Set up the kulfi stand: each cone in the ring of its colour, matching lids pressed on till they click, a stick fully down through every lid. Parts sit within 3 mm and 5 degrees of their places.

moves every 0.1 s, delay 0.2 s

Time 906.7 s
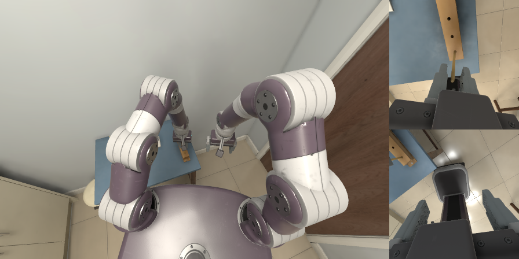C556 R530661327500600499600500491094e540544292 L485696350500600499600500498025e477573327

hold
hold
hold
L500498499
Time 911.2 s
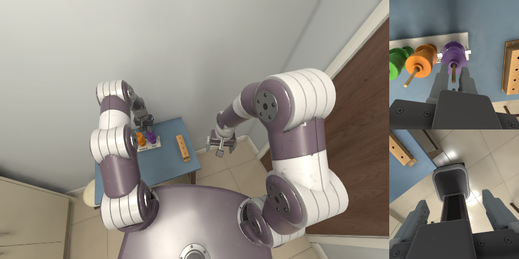C556 R530661327500600499600500491094e540544291 L431694376500600500600500498022e441582334

L502459494
L504451488500500501540
L507455474500500501535
L509466462499500500516
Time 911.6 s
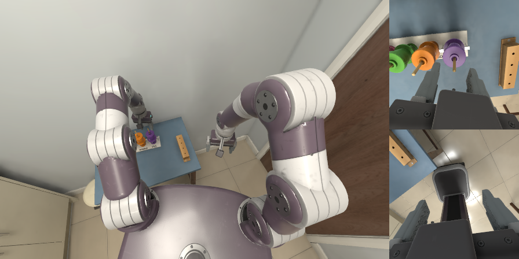C556 R530661327500600499600500491094e541544291 L431682374500600500600500498063e442570328

L509479463
L507490472
L504496485
hold
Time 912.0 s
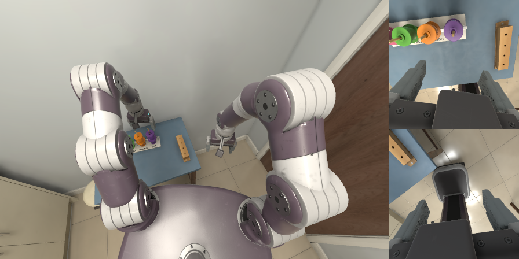C556 R530661327500600499600500491094e540544292 L434669362500600500600500498094e444557319

hold
hold
hold
hold
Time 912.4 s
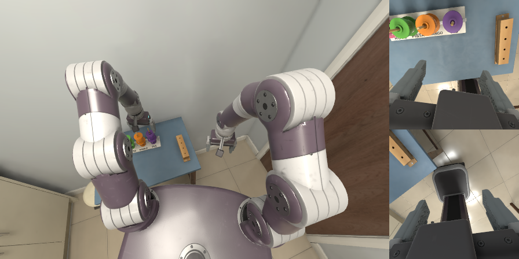C556 R530661327500600499600500491094e540544292 L435669359500600499600500498094e445557318

hold
hold
hold
hold
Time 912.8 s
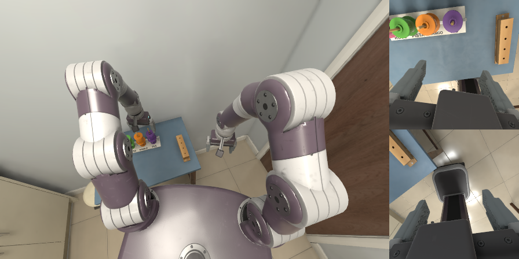C556 R530661327500600499600500491094e540544292 L435669359500600499600500498094e445557318

hold
hold
hold
hold
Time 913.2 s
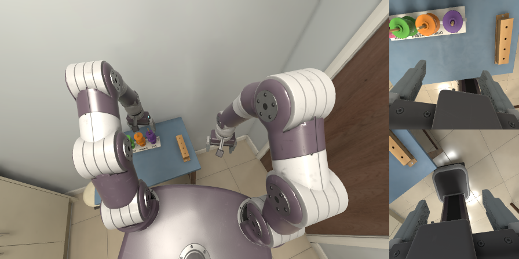C556 R530661327500600499600500491094e540544292 L435669359500600499600500498094e445557318

hold
hold
hold
hold
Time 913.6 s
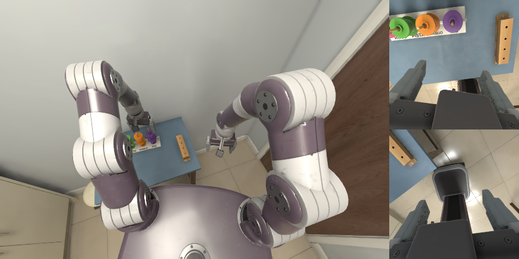C556 R530661327500600499600500491094e540544292 L435669359500600499600500498094e445557318

done
